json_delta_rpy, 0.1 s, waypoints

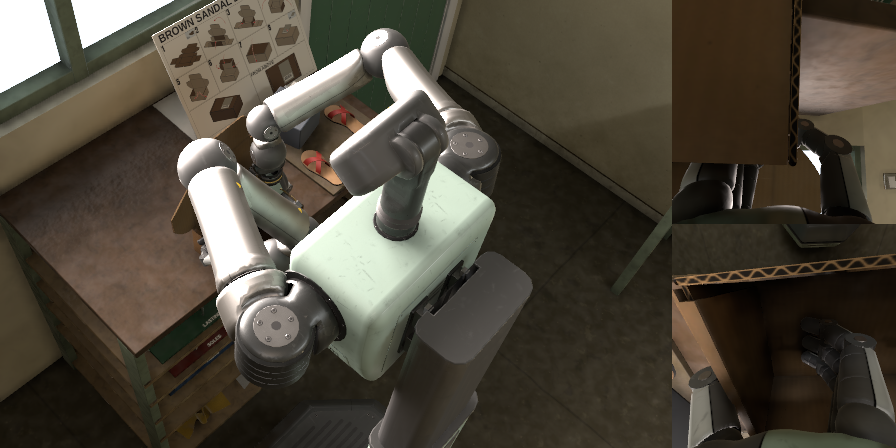R 474 -174 861, 0 -5 -100, -6 100 -5, 52, tips 0 -41 145, 23 27 145, 0 29 145, -23 28 145. L 480 11 908, 79 6 -61, -5 100 2, 4, tips 0 9 143, 23 -13 147, 0 -13 147, -23 14 133. Base. Camera -274 608 2348, 34 -47 -81, -74 -67 8

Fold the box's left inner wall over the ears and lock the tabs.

{"right": {"position": {"x": -0.4, "y": -7.8, "z": -1.1}, "rotation": {"roll": -1.2, "pitch": 0.4, "yaw": 0.0}, "grip": 0.37, "thumb": {"thumb_x": 0.0, "thumb_y": 7.1, "thumb_z": 0.0}, "index": {"index_x": 0.0, "index_y": 1.0, "index_z": 1.0}, "middle": {"middle_x": 0.0, "middle_y": 0.0, "middle_z": 1.0}, "ring": {"ring_x": 0.0, "ring_y": 1.0, "ring_z": 1.0}}, "left": {"position": {"x": -1.1, "y": -2.6, "z": -2.1}, "rotation": {"roll": 0.4, "pitch": 1.5, "yaw": 0.0}, "grip": 0.04, "thumb": {"thumb_x": 0.0, "thumb_y": 1.1, "thumb_z": 0.0}, "index": {"index_x": 0.0, "index_y": -0.5, "index_z": -0.4}, "middle": {"middle_x": 0.0, "middle_y": -1.0, "middle_z": 0.1}, "ring": {"ring_x": 0.0, "ring_y": -0.7, "ring_z": -0.5}}, "base": {"forward": 0.2, "left": 0.0, "turn_left": 0.0}}
